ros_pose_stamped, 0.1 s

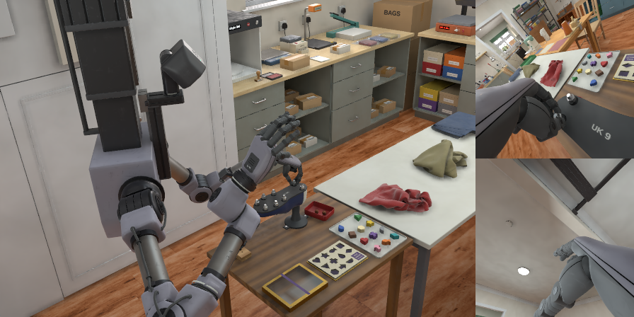R 429 -270 719, 91 40 9, 0 -23 97, 96, tips 15 -12 123, 26 105 124, 5 106 125, -16 106 122, -40 102 103. L 609 396 190, 5 2 -100, -100 -6 -5, 6, tips 21 -36 123, 22 -61 126, 5 -53 124, -12 -43 56, -28 -40 51. Base. Camera 177 -1334 1232, 10 88 -46, 99 -15 -7
right_pose: {position: {x: 0.4287, y: -0.2696, z: 0.7194}, orientation: {x: 0.427, y: 0.520, z: 0.658, w: 0.338}}
right_gripper: {position: 0.0960}
right_thumb: {thumb_x: 0.0150, thumb_y: -0.0121, thumb_z: 0.1231}
right_index: {index_x: 0.0259, index_y: 0.1055, index_z: 0.1244}
right_middle: {middle_x: 0.0050, middle_y: 0.1064, middle_z: 0.1253}
right_ring: {ring_x: -0.0161, ring_y: 0.1062, ring_z: 0.1217}
right_little: {little_x: -0.0397, little_y: 0.1020, little_z: 0.1032}
left_pose: {position: {x: 0.6087, y: 0.3964, z: 0.1897}, orientation: {x: -0.729, y: 0.684, z: -0.011, w: 0.024}}
left_gripper: {position: 0.0058}
left_thumb: {thumb_x: 0.0213, thumb_y: -0.0361, thumb_z: 0.1228}
left_index: {index_x: 0.0217, index_y: -0.0608, index_z: 0.1258}
left_middle: {middle_x: 0.0050, middle_y: -0.0530, middle_z: 0.1237}
left_ring: {ring_x: -0.0118, ring_y: -0.0428, ring_z: 0.0557}
left_little: {little_x: -0.0276, little_y: -0.0396, little_z: 0.0512}
base: {forward: 0.0000, left: 0.0000, turn_left: 0.000}

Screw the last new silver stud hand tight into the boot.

right_pose: {position: {x: 0.4290, y: -0.2715, z: 0.7201}, orientation: {x: 0.428, y: 0.520, z: 0.658, w: 0.338}}
right_index: {index_x: 0.0259, index_y: 0.1054, index_z: 0.1244}
right_ring: {ring_x: -0.0161, ring_y: 0.1062, ring_z: 0.1218}
left_pose: {position: {x: 0.6109, y: 0.3889, z: 0.1897}, orientation: {x: -0.732, y: 0.681, z: -0.010, w: 0.011}}
left_gripper: {position: 0.0000}
left_thumb: {thumb_x: 0.0203, thumb_y: -0.0361, thumb_z: 0.1229}
left_index: {index_x: 0.0217, index_y: -0.0619, index_z: 0.1258}
left_middle: {middle_x: 0.0050, middle_y: -0.0540, middle_z: 0.1237}
left_ring: {ring_x: -0.0117, ring_y: -0.0422, ring_z: 0.0567}
left_little: {little_x: -0.0276, little_y: -0.0386, little_z: 0.0522}
base: {forward: 0.0000, left: -0.0001, turn_left: 0.000}
